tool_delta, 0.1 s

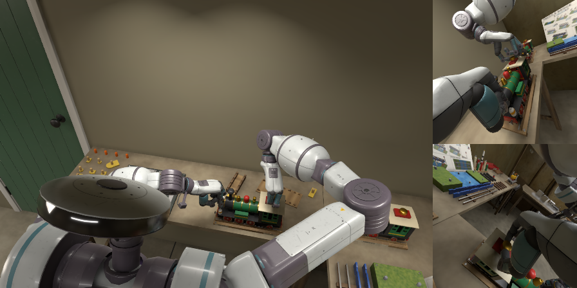R 234 954 783, 0 100 1, -3 1 -100, 9, tips 24 36 133, 26 79 135, 9 54 85. L 18 1000 797, 34 94 4, -87 32 -38, 0, tips 30 -55 100, 26 -60 154, 8 -54 93. Base. Camera 1115, 0 64 77, 100 -1 0

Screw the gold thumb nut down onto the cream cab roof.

R500500500500500500491t501511496i502488495m500500496 L500500500t500499500i500501500m500500500 B500500500
